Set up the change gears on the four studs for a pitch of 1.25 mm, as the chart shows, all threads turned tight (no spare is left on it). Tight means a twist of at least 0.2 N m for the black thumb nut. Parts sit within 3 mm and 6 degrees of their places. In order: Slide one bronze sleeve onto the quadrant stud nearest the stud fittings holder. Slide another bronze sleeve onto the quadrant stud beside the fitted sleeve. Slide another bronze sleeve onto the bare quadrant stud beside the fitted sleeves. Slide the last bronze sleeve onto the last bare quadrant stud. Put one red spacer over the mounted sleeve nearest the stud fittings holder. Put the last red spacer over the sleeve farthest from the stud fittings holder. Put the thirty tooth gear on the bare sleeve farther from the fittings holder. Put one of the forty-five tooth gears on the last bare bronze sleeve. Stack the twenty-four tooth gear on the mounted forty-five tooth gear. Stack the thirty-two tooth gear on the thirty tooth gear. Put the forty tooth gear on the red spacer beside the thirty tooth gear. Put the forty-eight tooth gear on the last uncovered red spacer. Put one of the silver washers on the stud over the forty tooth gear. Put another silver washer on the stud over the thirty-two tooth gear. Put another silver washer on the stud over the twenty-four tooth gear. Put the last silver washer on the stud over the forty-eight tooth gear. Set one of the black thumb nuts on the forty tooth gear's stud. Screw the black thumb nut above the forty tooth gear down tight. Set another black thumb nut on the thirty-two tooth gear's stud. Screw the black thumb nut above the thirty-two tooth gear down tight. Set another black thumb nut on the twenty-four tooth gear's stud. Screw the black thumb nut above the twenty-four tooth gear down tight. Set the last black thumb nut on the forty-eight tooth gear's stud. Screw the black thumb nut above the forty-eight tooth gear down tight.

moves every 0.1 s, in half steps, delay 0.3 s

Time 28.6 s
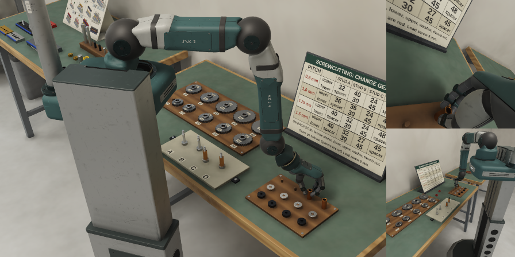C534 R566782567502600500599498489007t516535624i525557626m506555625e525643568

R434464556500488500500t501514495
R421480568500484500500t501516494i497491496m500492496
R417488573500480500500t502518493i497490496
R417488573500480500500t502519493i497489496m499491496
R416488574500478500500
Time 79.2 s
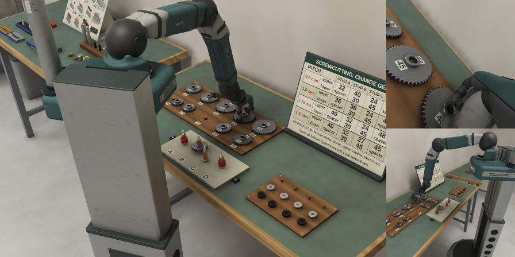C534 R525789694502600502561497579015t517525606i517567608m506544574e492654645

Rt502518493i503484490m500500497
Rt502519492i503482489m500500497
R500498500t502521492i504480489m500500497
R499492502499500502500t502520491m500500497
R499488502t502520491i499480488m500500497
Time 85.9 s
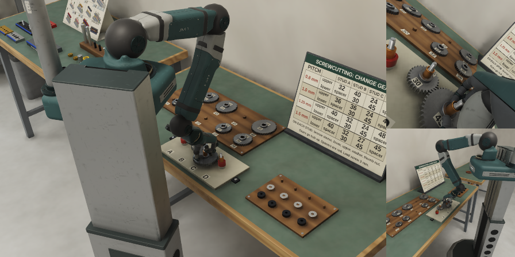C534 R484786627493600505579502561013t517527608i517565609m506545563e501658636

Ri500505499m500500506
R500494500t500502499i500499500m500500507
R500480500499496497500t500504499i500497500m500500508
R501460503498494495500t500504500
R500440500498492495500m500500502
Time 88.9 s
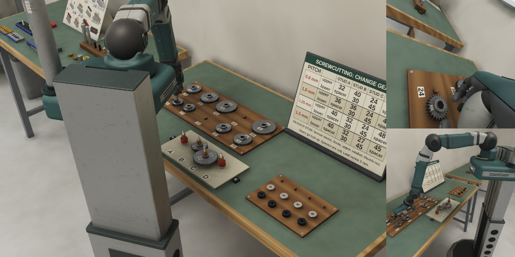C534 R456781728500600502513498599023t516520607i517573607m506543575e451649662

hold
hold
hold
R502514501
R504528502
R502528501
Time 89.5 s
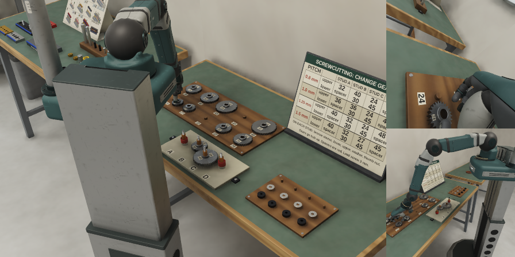C534 R455784732500600503513497599023t516520607i517573607m506543575e450653662

R500520500
R500510500
R500504500i500501500
hold
Rt501505500i501495500
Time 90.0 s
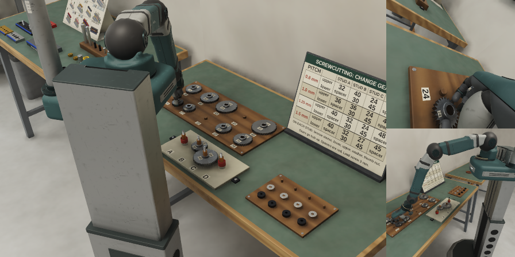C534 R455789732500600503513497599023t516520606i517573607m506543575e450659661

Ri501495500
hold
Ri500496501
Ri500496501
Rt500502501i500495501
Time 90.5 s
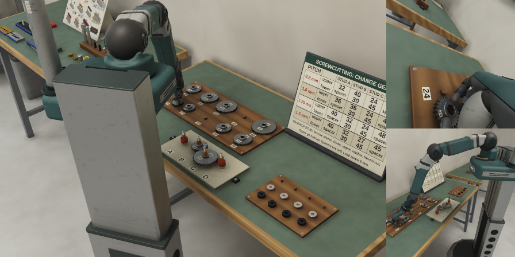C534 R455789732500600503513497599018t517524606i517569607m506543575e450660661

Ri500495500
R501504498500500500500t500499500i500499500
Rt501504499i501496498m500500498
Rt501508497i502492496m500500497
R501502498t501511496i502490495m500500497
R500498500m500500497
R500492500497500501500t501511496i502488494m500500497
R500488500496500500500m500500497
R500486500m500500497
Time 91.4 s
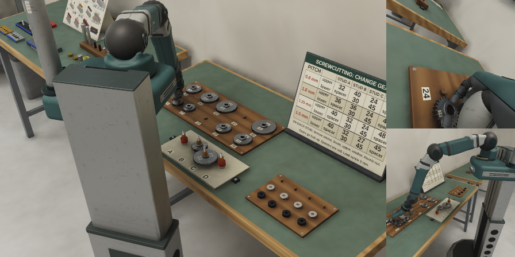C534 R455789732500600503513497599012t518527606i518565608m506543572e450660661

hold
R502494501t500511495m500500497
hold
R500498500m500500497
R500498500
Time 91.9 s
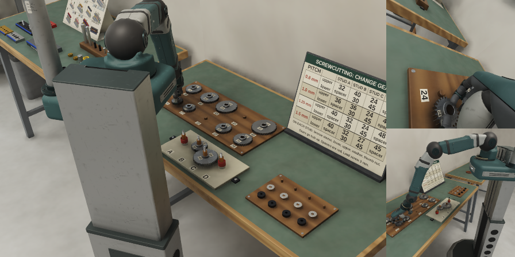C534 R455787732500600501513499599012t518527607i518565608m506543567e450657661

R500490500
R502482496499502502500m500501499
R507480472499504502500
R516480445499506502500
R524482420500508500500
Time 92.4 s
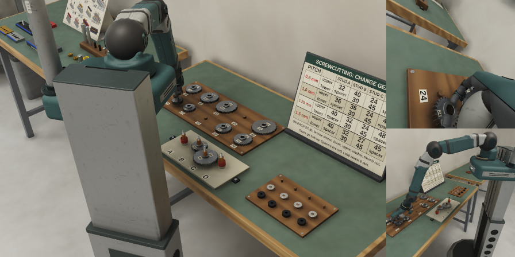C534 R456786732500600501513499599012t518527607i518565608m506543564e450656662

R528482409500508500500
R528482404500510500500
R528482402499510502500
R528484402497510501500
R530484403497512501500
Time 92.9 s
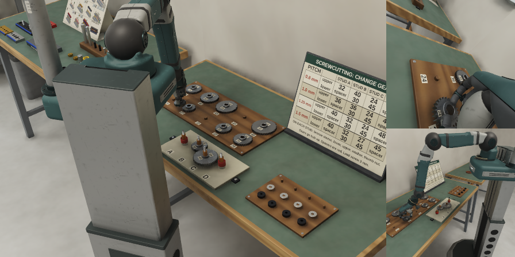C534 R460781716499600501519499598012t518527607i518565608m506544563e454644662

R530484403500514500500
R531484402500514500500
R530482403500514500500
R530482403497516501500
R530484403497518501500
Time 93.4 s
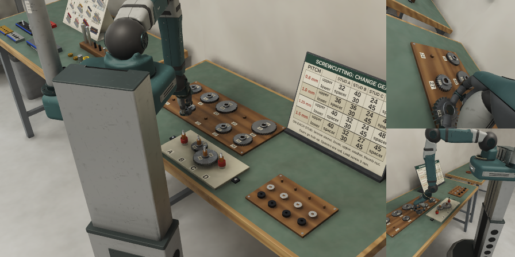C534 R467776689498600501529499596012t518527607i518565608m506544563e463636660

R531486402500520500500
R531488402500520500500
R530490403498522499500
R531494402500526500500
R531498402500528500500
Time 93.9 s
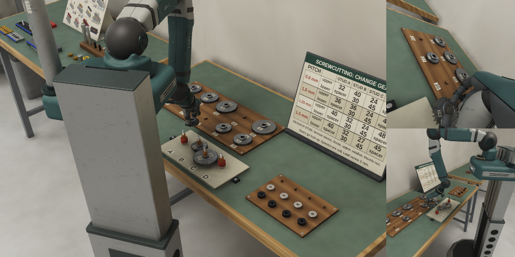C534 R474772663498600501545500590012t518527607i518565608m506544563e475634655

R529500405498528499500
R527502415498528499500
R520506436500522500500
R512508462500514500500
R507506481
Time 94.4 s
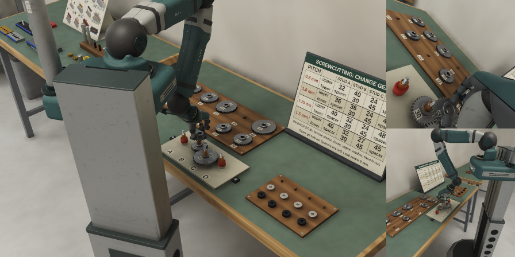C534 R481770636498600502565500576012t518527607i518565608m506544563e493640645

R503502495498502499500
R501500498
hold
R500502500
R500512500
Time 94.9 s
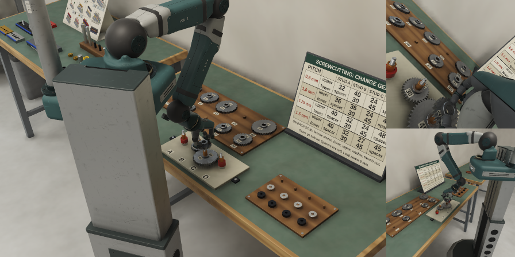C534 R484772627499600502573500568012t518527607i518565608m506544563e501645637

R500522500500502500500
R500524500
R500522500500500500500
R500520500
R500518500
R500520500
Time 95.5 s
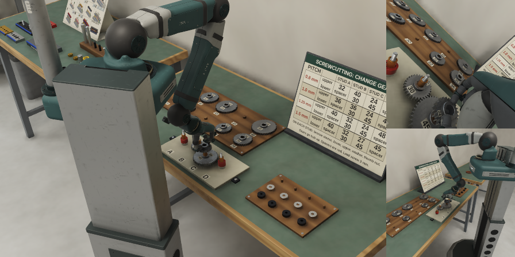C534 R484776627498600502574500567012t518527607i518565608m506544563e501649637

R500520500
R500512500i501488495m500501499
hold
hold
Rt500506498i501494498
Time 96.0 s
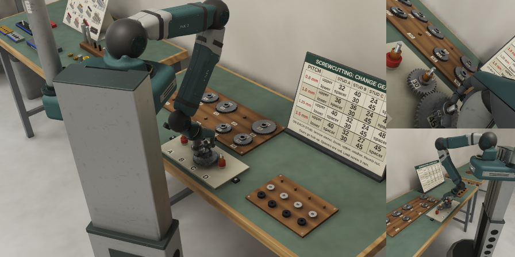C534 R484782627499600502574500568012t518527607i518565608m506544563e500654637

Rt500500499i501500500m500499501
Rt500498500i500502500
Rt500495500i500504500
Rt499493500i499508500m500500503
Ri499508500m500500506
Rt499496500i499507500m500499507
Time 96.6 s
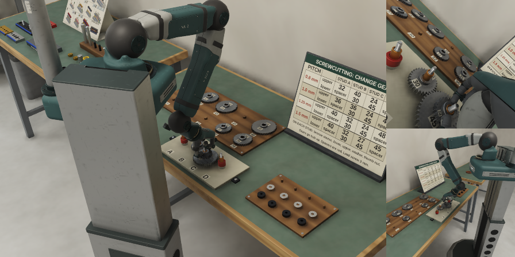C534 R484782627499600502574500568014t518527606i518566608m506545563e500655637

Rt499500500m500499507
R500496500i499502500m500500505
R500486500t500502500m500500503
R500472500501498498500i500498500
R500458500m500500501
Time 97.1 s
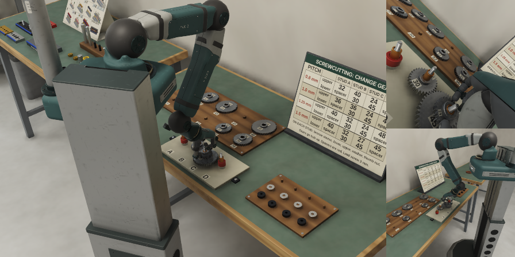C534 R484782627499600502574500568025t517519607i517575607m506543571e500655637

R504454513501496498500t500499500
R515456541499490497500
R522472567499486497500
R527494585501484498500
R529514590501486498500
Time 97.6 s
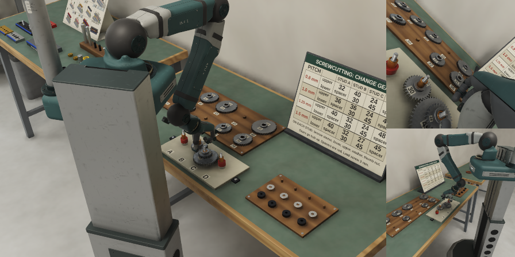C534 R485773628500600502572498569022t517521607i517573607m506543574e500647638

R531526589501488498500
R530532588501490498500
R530534588500492500500
R529534586500492500500
R527532585500494500500
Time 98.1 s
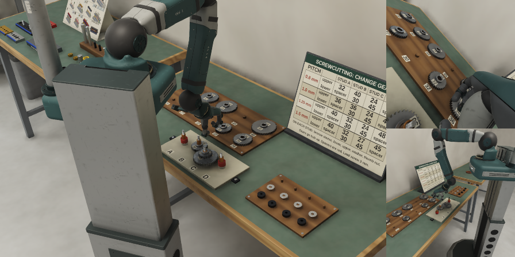C534 R493773649502600502563497578023t517520607i517573607m506544574e493637644

R523526570500496500500
R517520551501496498500
R510512529
R503504513
hold
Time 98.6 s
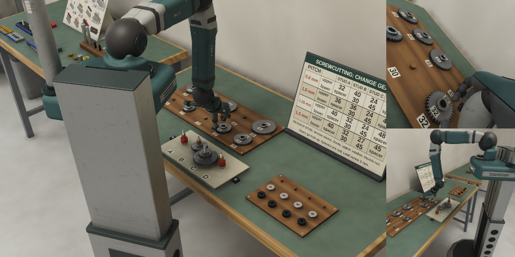C534 R501782672501600502557498582023t517520607i517573607m506544574e489642648

hold
R500500500500500500500
R503508499
R503522499
R503528499500502500500
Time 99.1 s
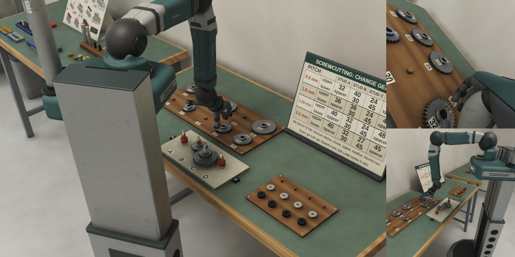C534 R502784676502600503556497583023t517520607i517573607m506544574e488644648

R503526499
R500516500
R498508499500500500500
hold
R500502500
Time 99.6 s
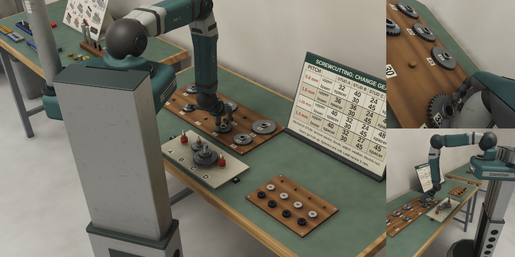C534 R503789676502600502557497582023t517520606i517573607m506544574e488649648

Rt501505500i501495500
hold
hold
Ri500495501
Rt500502501
Rt500497501i500495500
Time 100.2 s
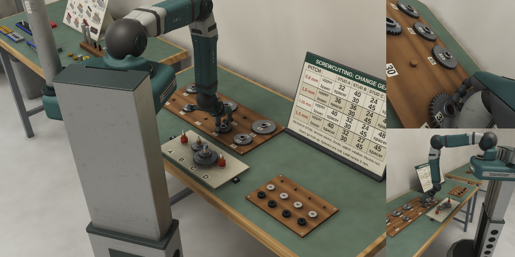C534 R503789676501600502557497582017t517524606i517569607m506544574e488649648

Rt500498501i500499500
Rt500504499i501495498m500500499
Rt501510497i502491495m500500497
Rt501513495i502487493
R500498500t501512496m500500497
R500494500497500501500t502514495i503485493m500500497
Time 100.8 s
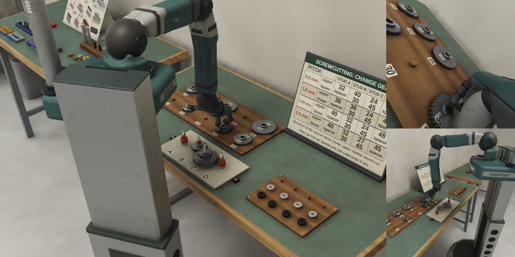C534 R503789676502600503557497582013t517526606i518564607m506544574e488649648

R500490500t501513495m500500497
R500486500497500501500m500500497
R500488500
Rt500514493m500500497
R502494501
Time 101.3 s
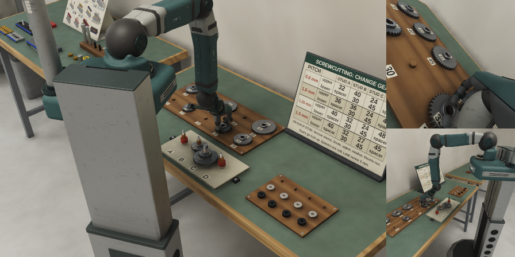C534 R503788676501600501557499582012t518527607i518564608m506544569e488648648

Rm500500497
R500498500
R498494499
R500486500501502503500m500501499
R493478492501504503500
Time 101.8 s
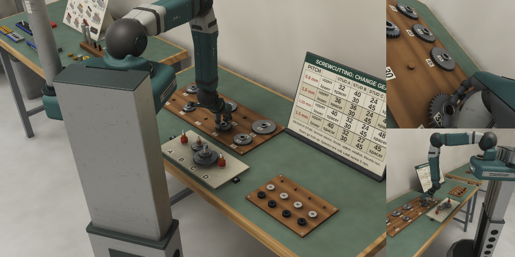C534 R503787676500600500557499582012t517527607i518564608m506544565e488646648

R481472475
R472466462
R461464447
R457462443501502503500
R455462442
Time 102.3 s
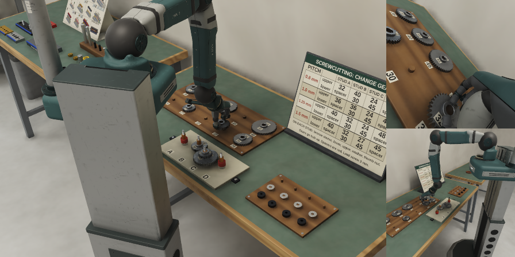C534 R500782672499600501558500581013t517527607i518564608m506545563e488642648

R454466439
R454470439
R456478440500498500500
R457488443
R466500456
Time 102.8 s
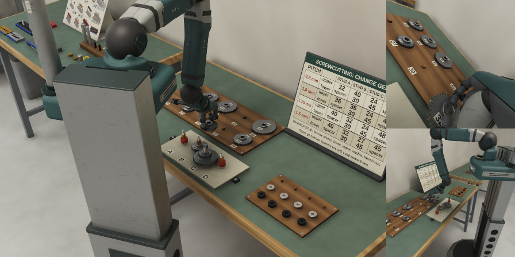C534 R488772656498600502559500581013t517527607i518564608m506545563e487634648

R478508471
R489510486
hold
hold
hold
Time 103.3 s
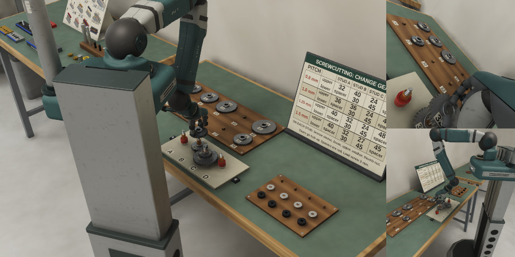C534 R479771645498600502558499581013t517527607i518564608m506545563e487637649

R499510502
R499522502
R500526500
R500522500500502500500
R500518500
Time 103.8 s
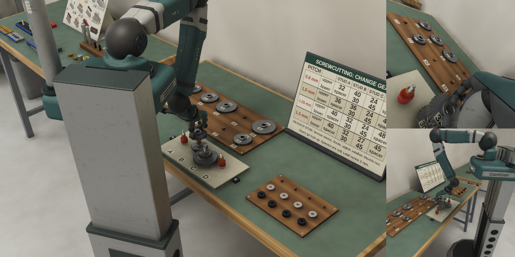C534 R479773645498600502558500582013t517527607i518564608m506545563e487640649

R500518500
R500520500500500500500
R500520500
R500512500
hold
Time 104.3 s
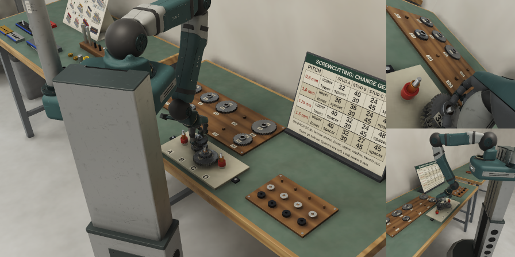C534 R479779645498600502558500581013t517527607i518564608m506545563e487646649

hold
Rt501510496i501489495
Rt500504499i500496499
Rt500499500i500501500
R500502500t499497500i500503500
Rt499494501i500505500
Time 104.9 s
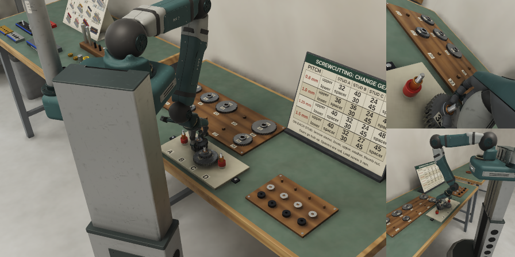C534 R479781645498600502558500581013t517527607i518564608m506545563e487649649

Rt499492500i499508499m500499505
Rt499493500i499508499m500500506
Rt500495499i499506499m500500506
R500498500t500497499i500501500m500500506
R500490500i500498500m500499505
